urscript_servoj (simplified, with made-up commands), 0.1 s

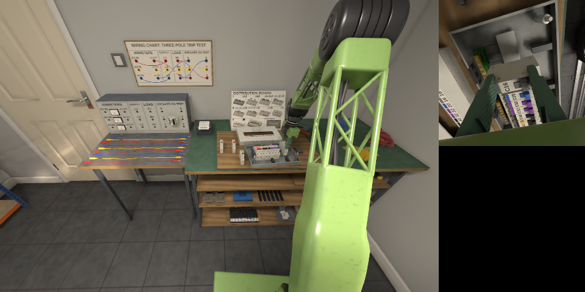R joints 12 36 105 0 39 69, 809 -155 99, 0 0 -100, -99 -16 0, 44. Torso joints 581. Base. Head 3 38. Camera 26 200 694, 78 4 -62, 6 -100 0
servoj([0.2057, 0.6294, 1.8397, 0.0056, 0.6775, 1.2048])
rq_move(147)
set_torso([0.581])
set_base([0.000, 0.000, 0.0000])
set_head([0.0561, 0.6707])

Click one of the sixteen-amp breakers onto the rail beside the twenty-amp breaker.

servoj([0.1969, 0.6318, 1.8481, 0.0059, 0.6665, 1.2134])
rq_move(183)
